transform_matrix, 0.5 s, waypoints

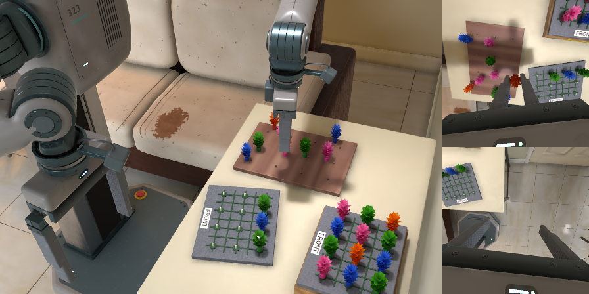R 489 -458 272, 0 0 -100, 0 -100 0, 128. L 595 31 122, -1 1 -100, 34 -94 -1, 26. Base. Camera 923 -758 867, -40 63 -66, 87 48 -7
right matrix: 1.000 0.000 -0.002 0.489 0.000 -1.000 0.000 -0.458 -0.002 0.000 -1.000 0.272; gripper: 0.128
left matrix: 0.940 0.340 -0.008 0.595 0.340 -0.940 0.007 0.031 -0.005 -0.009 -1.000 0.122; gripper: 0.026
base: 0.000 0.000 0.000

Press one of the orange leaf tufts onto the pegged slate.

right matrix: 1.000 0.000 -0.002 0.489 0.000 -1.000 0.001 -0.458 -0.002 -0.001 -1.000 0.272
left matrix: 0.940 0.340 -0.004 0.587 0.340 -0.940 0.000 -0.054 -0.004 -0.001 -1.000 0.109; gripper: 0.000
